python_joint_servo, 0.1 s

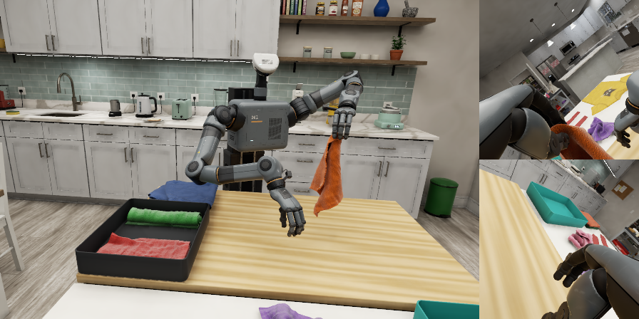R joints 26 36 -31 106 22 -72 38, 630 -169 888, 7 1 -100, 99 11 7, 49, tips 17 14 123, 27 80 124, 6 80 125, -16 80 121. L joints 131 83 -129 126 32 -4 83, 565 46 1180, 34 -35 -87, -60 63 -49, 1, tips 19 -42 122, 25 -60 125, 6 -59 125, -13 -54 121. Torso joints 638. Base. Camera 1382 -715 1388, -87 40 -28, 41 91 3
right.servo_j([0.454, 0.634, -0.539, 1.850, 0.379, -1.256, 0.656])
right.gripper.move(0.049)
right.move_thumb(0.017, 0.014, 0.123)
right.move_index(0.027, 0.080, 0.124)
right.move_middle(0.006, 0.080, 0.125)
right.move_ring(-0.016, 0.080, 0.121)
left.servo_j([2.288, 1.449, -2.247, 2.201, 0.553, -0.074, 1.455])
left.gripper.move(0.001)
left.move_thumb(0.019, -0.042, 0.122)
left.move_index(0.025, -0.060, 0.125)
left.move_middle(0.006, -0.059, 0.125)
left.move_ring(-0.013, -0.054, 0.121)
torso.move(0.638)
base.move(0.000, 0.000, 0.000)

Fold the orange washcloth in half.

right.gripper.move(0.050)
right.move_index(0.026, 0.080, 0.124)
right.move_middle(0.006, 0.080, 0.124)
right.move_ring(-0.015, 0.080, 0.121)
left.servo_j([2.352, 1.431, -2.322, 2.173, 0.571, 0.050, 1.419])
left.gripper.move(0.000)
left.move_thumb(0.019, -0.053, 0.118)
left.move_index(0.024, -0.050, 0.121)
left.move_middle(0.006, -0.054, 0.123)
